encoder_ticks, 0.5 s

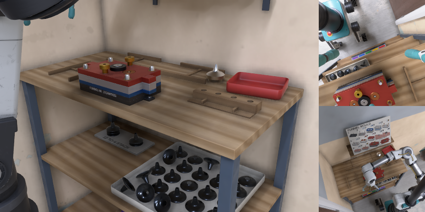R joints 128 -15 -87 89 -60 86 -120, 252 265 223, 0 0 -100, 72 70 0, 135, tips 0 -74 200, 64 37 200, -64 37 200. Torso joints 252. Base. Camera -62 -519 311, 62 68 -39, 74 -68 -2
3503,1878,1061,3062,1360,3025,679,135,0,-74,200,64,37,200,-64,37,200,252,0,0,2048

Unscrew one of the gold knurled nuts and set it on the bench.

3589,1925,934,3105,1454,2905,1376,95,0,-52,200,46,27,200,-46,27,200,251,0,0,2048
